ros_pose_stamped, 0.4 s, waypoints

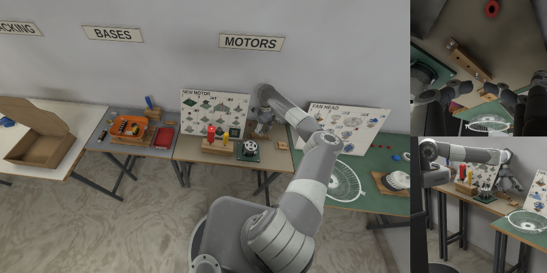R 688 -46 63, -20 -26 -95, 79 -61 0, 19, tips 0 -23 158, 30 119 162, 0 20 160, -30 124 157. Base. Camera 9 175 910, 54 14 -83, 26 -97 0
pose: {position: {x: 0.6880, y: -0.0461, z: 0.0633}, orientation: {x: 0.885, y: 0.436, z: -0.147, w: 0.074}}
gripper: {position: 0.0193}
thumb: {thumb_x: 0.0000, thumb_y: -0.0228, thumb_z: 0.1582}
index: {index_x: 0.0303, index_y: 0.1187, index_z: 0.1621}
middle: {middle_x: 0.0000, middle_y: 0.0198, middle_z: 0.1602}
ring: {ring_x: -0.0303, ring_y: 0.1244, ring_z: 0.1569}
base: {forward: 0.0000, left: 0.0000, turn_left: 0.000}

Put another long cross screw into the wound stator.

pose: {position: {x: 0.6869, y: -0.0453, z: 0.0460}, orientation: {x: 0.885, y: 0.436, z: -0.147, w: 0.074}}
gripper: {position: 0.0192}
thumb: {thumb_x: 0.0000, thumb_y: -0.0230, thumb_z: 0.1582}
index: {index_x: 0.0303, index_y: 0.1243, index_z: 0.1565}
middle: {middle_x: 0.0000, middle_y: 0.0199, middle_z: 0.1601}
ring: {ring_x: -0.0303, ring_y: 0.1244, ring_z: 0.1573}
